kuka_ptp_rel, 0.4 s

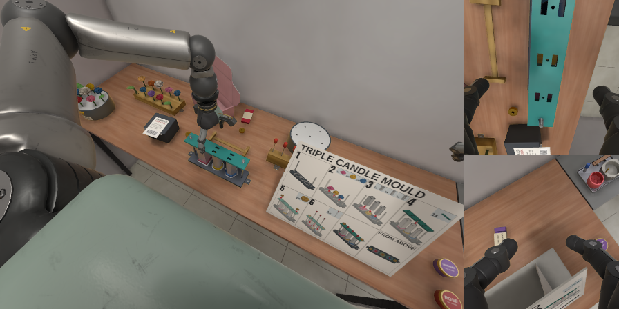R joints 123 52 -122 112 -78 -20 -94, 601 -379 1132, 48 -33 -81, -50 -87 6, 52, tips 0 -36 145, 23 103 129, 0 34 146, -23 103 129. L joints 104 57 -116 113 -74 1 144, 471 312 985, 1 0 -100, -100 1 -1, 114, tips 0 67 145, 23 -103 129, 0 -65 147, -23 -99 133. Torso joints 818. Base. Head 29 56. Camera 118 33 1532, 49 27 -83, 48 -88 0

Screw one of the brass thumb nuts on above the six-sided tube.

R: PTP_REL {A1 -0.06, A2 0.13, A3 -0.05, A4 -0.11, A5 0.15, A6 -0.04, A7 -0.22}
R: GRIP(53.0)
L: PTP_REL {A1 2.15, A2 3.78, A3 -2.90, A4 -13.25, A5 -0.39, A6 3.70, A7 -14.27}
L: GRIP(87.6)
L: SET_thumb({thumb_x 0.0, thumb_y -7.8, thumb_z -0.1})
L: SET_middle({middle_x 0.0, middle_y 13.8, middle_z -0.3})
